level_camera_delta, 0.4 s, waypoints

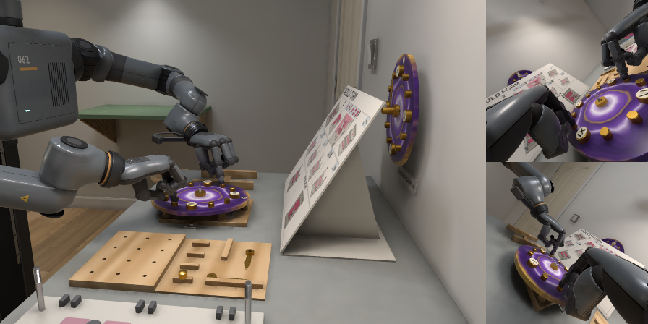R -139 269 762, 45 84 29, 70 -54 47, 0, tips 23 44 81, 24 48 124, 6 44 75, -13 40 67. L -48 267 897, 35 85 -38, -58 52 63, 0, tips 23 -44 81, 24 -48 124, 6 -44 75, -13 -40 67. Base. Camera 313, 0 25 97, 100 0 0

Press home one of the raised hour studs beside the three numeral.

R501491498499501502500t500500500i499492497m500500500r500500500 L502493500501500501500t500500500i500505498m500500500r500500500 B500500500
